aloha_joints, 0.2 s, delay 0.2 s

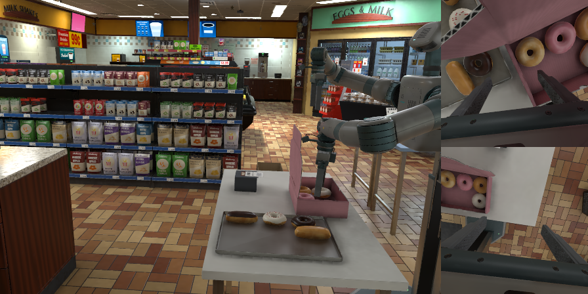R joints 108 65 -79 123 -68 108 -117, 447 -345 414, 0 0 -100, 0 -100 0, 128. L joints 80 39 -94 122 75 -83 67, 500 141 130, 5 -4 -100, -31 -95 2, 106. Torso joints 776. Base. Camera 830 1578 630, 5 -97 -23, -100 -6 2
[1.391, 0.674, -1.647, 2.131, 1.303, -1.444, 1.166, 0.83, 1.878, 1.127, -1.381, 2.153, -1.191, 1.878, -2.044, 1.00, 0.776, 0.000, 0.000, 0.000]

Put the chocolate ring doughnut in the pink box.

[1.388, 0.832, -1.710, 1.971, 1.320, -1.287, 0.351, 0.83, 1.877, 1.126, -1.382, 2.151, -1.192, 1.878, -2.045, 1.00, 0.776, 0.000, 0.000, 0.000]
